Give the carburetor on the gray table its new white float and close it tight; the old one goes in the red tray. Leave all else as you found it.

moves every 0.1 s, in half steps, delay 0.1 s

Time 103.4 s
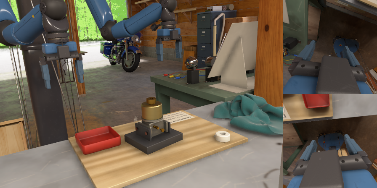C515 R439539439500600500416500446094e377496488 L532535523500600500416500446094e464500558

hold
B501502497
B504506488
B509513475
B514519463
B518524453
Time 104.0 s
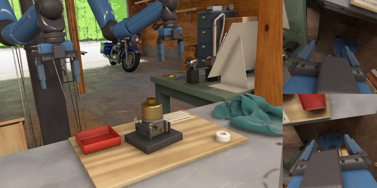C515 R436539436500600500413500450094e378496488 L533534515500600500413500450094e467500554

B521528444
B524532436
B527534431
B528535427
B528536426
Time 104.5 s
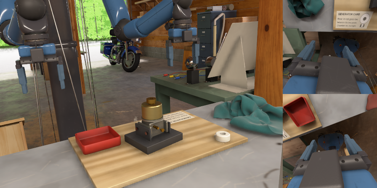C515 R427539422500600500404500472094e382496487 L540535476500600500404500472094e484500532

B528536426
B527535429
B525533433
B522530441
B519525450
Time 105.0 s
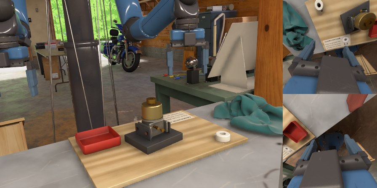C515 R412539410500600500400500499094e385496485 L535535431500600500400500499094e496500500

B515520459
R497498503 L497496503 B511515470
B506509482
hold
hold
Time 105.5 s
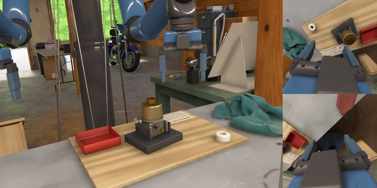C515 R404540406500600500401500511094e387496483 L529535412500600500401500511094e499500482

L482498502500520500460 B500500500
L465504500500542500460
L458510496500558500460
L460514495500570500500
L458514498500574500500
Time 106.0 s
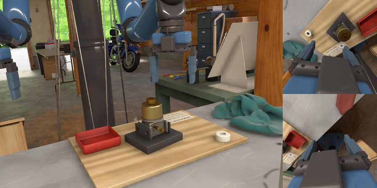C515 R403539406500600500401500511094e387496483 L521537412500600500411500545087e496501483

L456514498500574500464
L459514499500576500500
L461514499500574502500
L463518499500560502500
L469520497500544500500
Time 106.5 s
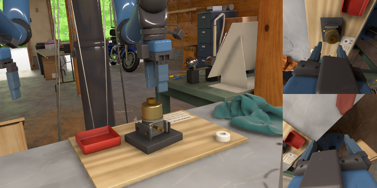C515 R404539407500600500401500511094e387496483 L510541411500600501462499592045e492502486

L483512498500524500500
hold
hold
hold
hold
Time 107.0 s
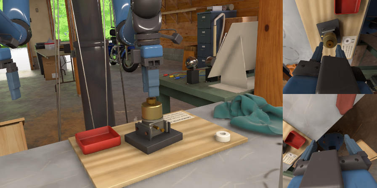C515 R404539406500600500401500511094e387496483 L507543411500600501476499597044e491503487

hold
L500514500498498500500
L498528500
L498530500
L500522500
L500512502
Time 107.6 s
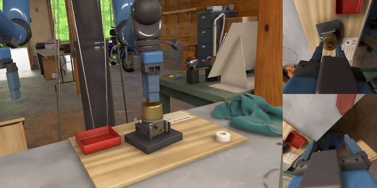C515 R404539406500600500401500511094e387496483 L506548411500600500475500597044e490503488

hold
hold
L500498500500500500472
hold
hold
L500500500
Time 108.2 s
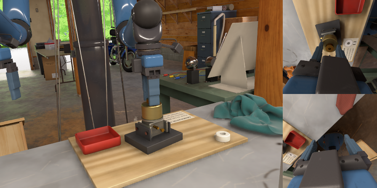C515 R404539406500600500401500511094e387496483 L507549411500600500475500597041e490503488

hold
hold
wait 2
L500500500500454500500
L500500500500408500500
L500500500500394500500
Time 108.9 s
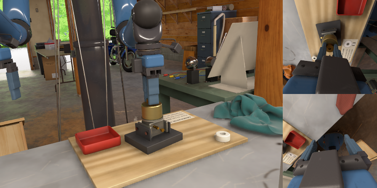C515 R404539406500600500401500511094e387496483 L507549411500600500462500592025e490503488

L500500500500392500500
L500500500500392500500
L500500500500392500500
L500500500500392500500
L500500500500392500500
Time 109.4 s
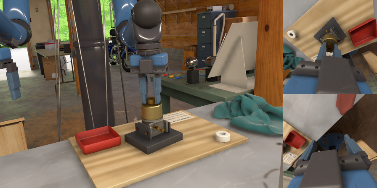C515 R404539406500600500401500511094e387496483 L507549411500600500401500514025e490503488

L500500500500392500500
L500500500500392500500
L500500500500392500500
L500500500500392500500
L500500500500394500500
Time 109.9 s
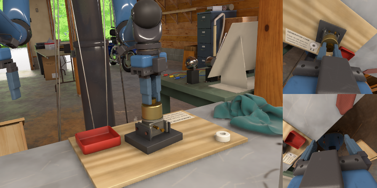C515 R404539406500600500401500511094e387496483 L507549411500600500438500422025e490503488

L500500500498394500500
L500500500498392500500
L500500500500392500500
L500500500498392500500
L500500500498392500500
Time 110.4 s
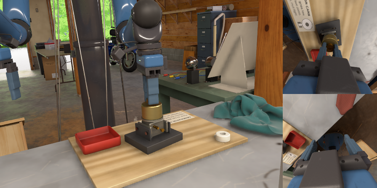C515 R404539406500600500401500511094e387496483 L507549411500600500535500406025e490503488

L500500500500392500500
L500500500500394500500
L500500500500408500500
L500500500500428500512
L500500500500458500500
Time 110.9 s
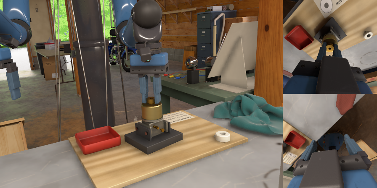C515 R404539406500600500401500511094e387496483 L507549411500600500598500478025e490503488

hold
hold
L500500500500508500500
L500498500500544500500
L498498500498582500500
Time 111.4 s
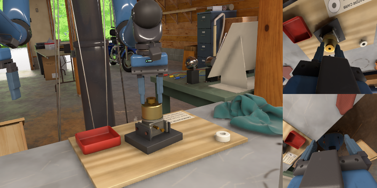C515 R404539406500600500401500511094e387496483 L507549411500600500600500494037e490503488

L498500500498598500500
L500500502500602500500
L500500502500602500500
L500500500500602500500
L500500500500602500500
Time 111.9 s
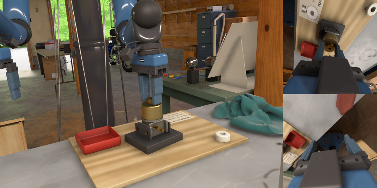C515 R404539406500600500401500511094e387496483 L506549411500600500558500418037e490503488

L500498500500600498500
L500498500500600498500
L500500500500602500500
L500500500500602500500
L500500500500602500500
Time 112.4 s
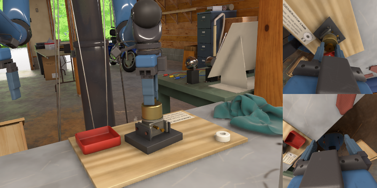C515 R404539406500600500401500511094e387496483 L506549411500600500465500406037e490503488

L500500502500602500500
L500498502500602500500
L500498500500602500500
L500500500500602500500
L500500500500600498500
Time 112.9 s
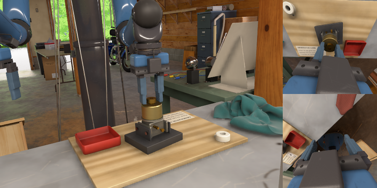C515 R404539406500600500401500511094e387496483 L507549411499600500402499478037e490503488

L500500500500600498500
L500500500500602500500
L500498500500602500500
L500498500500602500500
L498500500500602500500
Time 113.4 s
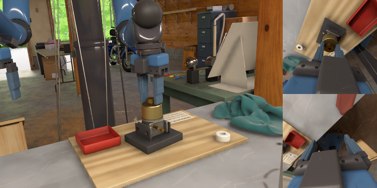C515 R404539406500600500401500511094e387496483 L507549411500600500427500569037e490503488

L500500500500602500500
L500500500500602498500
L500498502500600498500
L500498502500602500500
L500500500500602500500
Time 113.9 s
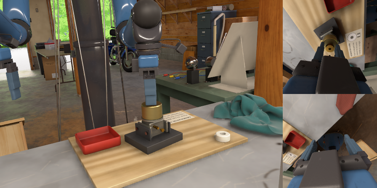C515 R404539406500600500401500511094e387496483 L507549411500600500516500599037e490503488

L500500500500594500500
L500500500500558500500
hold
L500498500500502500500
L500498500500500500479
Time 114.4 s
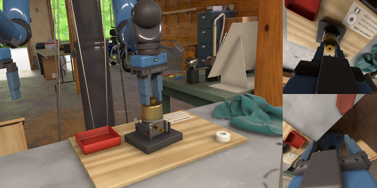C515 R404539406500600500401500511094e387496483 L507549411500600500573500568037e490503488

hold
hold
hold
hold
hold
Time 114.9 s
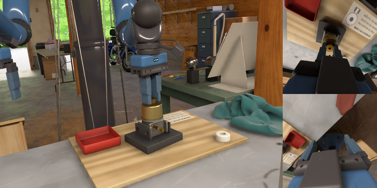C515 R404539406500600500401500511094e387496483 L507549411500600500573500568025e490503488

hold
hold
L498500500498456500500
L498500500498414500500
L498500500500400500500
L498500500500398500500
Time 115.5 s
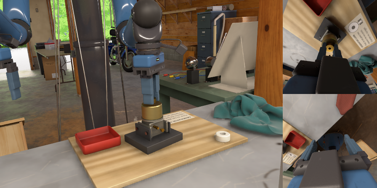C515 R404539406500600500401500511094e387496483 L507549411500600500538500592025e490503488

L498500500498398500500
L498500500498398500500
L498500500500398500500
L498500500500398500500
L500500500498400500500
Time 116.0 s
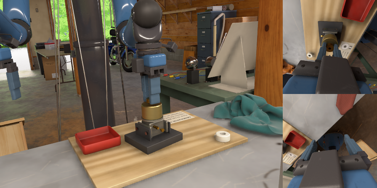C515 R404539406500600500401500511094e387496483 L507549411500600500444500583025e490503488

L500500500498398500500
L500500500500398500500
L498500500500398500500
L500500500500398500500
L500500500500398500500
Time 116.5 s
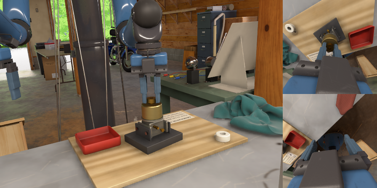C515 R404539406500600500401500511094e387496483 L507549411500600500400500500025e490503488

L500500500500398500500
L500500500500398500500
L500500500500398500500
L500500500500398500500
L500500500500398500500
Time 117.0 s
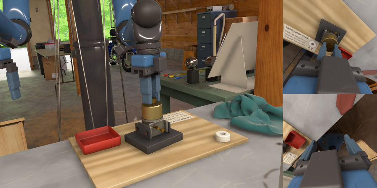C515 R404539406500600500401500511094e387496483 L507549411500600500445500417025e490503488

L500500500500400500500
L500500500500400500500
L500500500500398500500
L500500500500398500500
L500500500500398500500
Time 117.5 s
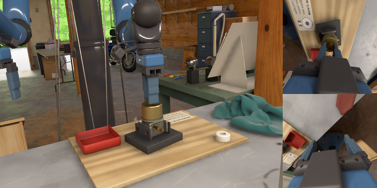C515 R404539406500600500401500511094e387496483 L507549411500600500538500408025e490503488

L500500500500398500500
L500500500500398500500
L500500500500398500500
L500500500500406500512
L500500500500442500500
